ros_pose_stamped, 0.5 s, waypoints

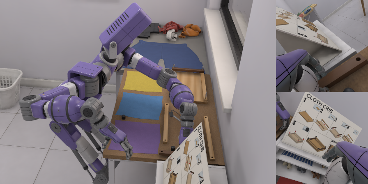R 336 -466 203, 0 0 -100, 100 0 0, 96, tips 15 -12 123, 21 106 124, 4 106 125, -13 107 122. L 563 -181 21, 0 -1 -100, -24 97 0, 19, tips 15 -31 124, 24 -64 125, 6 -64 125, -10 -40 62. Base. Camera 766 -1519 1209, -27 80 -53, 94 33 3
right_pose: {position: {x: 0.3364, y: -0.4658, z: 0.2030}, orientation: {x: 0.707, y: 0.708, z: -0.001, w: 0.001}}
right_gripper: {position: 0.0960}
right_thumb: {thumb_x: 0.0150, thumb_y: -0.0120, thumb_z: 0.1231}
right_index: {index_x: 0.0211, index_y: 0.1057, index_z: 0.1242}
right_middle: {middle_x: 0.0040, middle_y: 0.1063, middle_z: 0.1253}
right_ring: {ring_x: -0.0125, ring_y: 0.1067, ring_z: 0.1216}
left_pose: {position: {x: 0.5625, y: -0.1812, z: 0.0213}, orientation: {x: 0.123, y: -0.992, z: 0.002, w: 0.001}}
left_gripper: {position: 0.0185}
left_thumb: {thumb_x: 0.0152, thumb_y: -0.0305, thumb_z: 0.1237}
left_index: {index_x: 0.0240, index_y: -0.0639, index_z: 0.1252}
left_middle: {middle_x: 0.0064, middle_y: -0.0642, middle_z: 0.1247}
left_ring: {ring_x: -0.0101, ring_y: -0.0403, ring_z: 0.0621}
base: {forward: 0.0000, left: 0.0000, turn_left: 0.000}

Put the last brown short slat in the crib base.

right_pose: {position: {x: 0.3363, y: -0.4657, z: 0.2030}, orientation: {x: 0.707, y: 0.708, z: -0.001, w: 0.001}}
left_pose: {position: {x: 0.5561, y: -0.1313, z: 0.0714}, orientation: {x: 0.126, y: -0.992, z: -0.001, w: -0.001}}
left_gripper: {position: 0.0026}
left_thumb: {thumb_x: 0.0162, thumb_y: -0.0402, thumb_z: 0.1220}
left_index: {index_x: 0.0229, index_y: -0.0582, index_z: 0.1235}
left_middle: {middle_x: 0.0055, middle_y: -0.0594, middle_z: 0.1237}
left_ring: {ring_x: -0.0101, ring_y: -0.0415, ring_z: 0.0578}
